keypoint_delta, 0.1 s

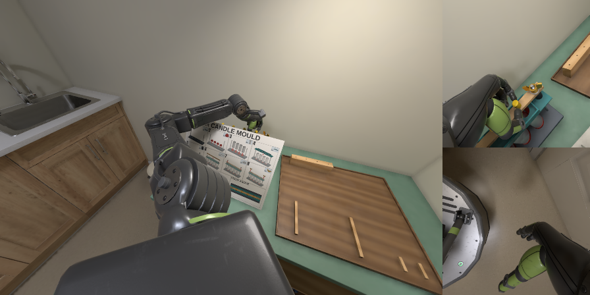R 196 990 -373, -74 67 1, 67 74 -8, 96, tips 15 -12 123, 21 106 124, 4 106 125, -13 107 122, -28 104 102. L 174 447 602, 16 99 -6, -68 6 -73, 8, tips 17 -29 107, 18 -62 108, 6 -44 67, -10 -42 60, -22 -40 55. Base. Head 73 42. Camera 1427, 0 67 74, 100 0 0

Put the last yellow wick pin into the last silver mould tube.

R500500500t500500500i500500500r500500500 L500491499488502487512500513t499510499i498486500m500500505r500502503l500500502 B500500500
